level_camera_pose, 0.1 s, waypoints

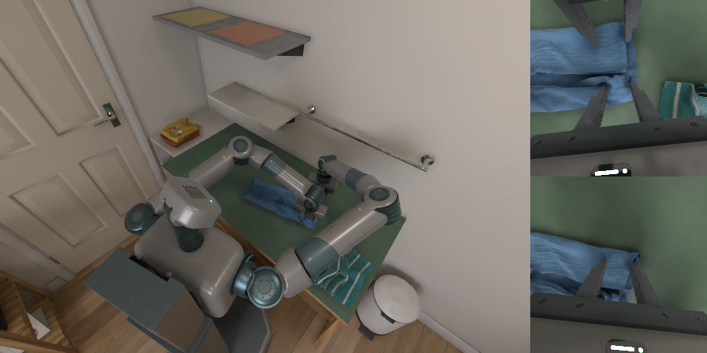R 273 966 719, -6 99 -11, 90 0 -44, 49. L 227 966 626, 11 97 22, 90 0 -44, 48. Base. Camera 995, 1 73 68, 100 -2 0
R568741430494599489590500456049 L557742407511597522590500456048 B500500500

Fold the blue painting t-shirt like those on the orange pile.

R568745430495599489590500456049 L557745407511597522590500457048
